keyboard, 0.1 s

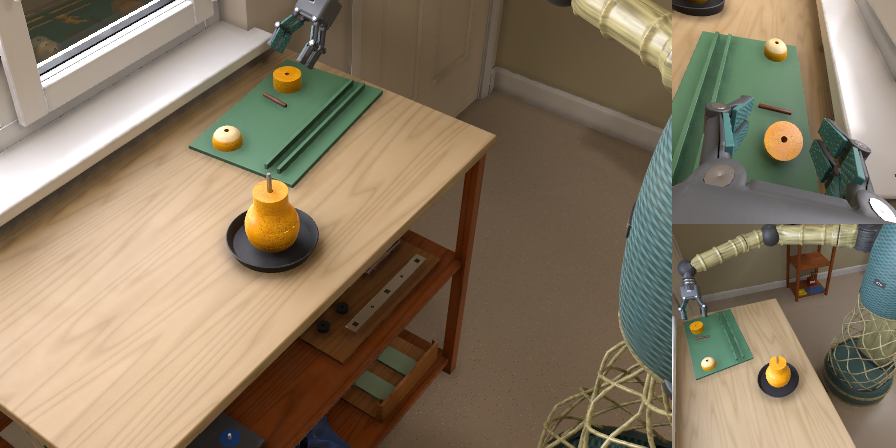R -96 1095 1761, -51 69 -52, -71 1 71, 84. Camera 1195, 0 67 74, 100 0 0

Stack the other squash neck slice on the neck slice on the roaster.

> f1 w4
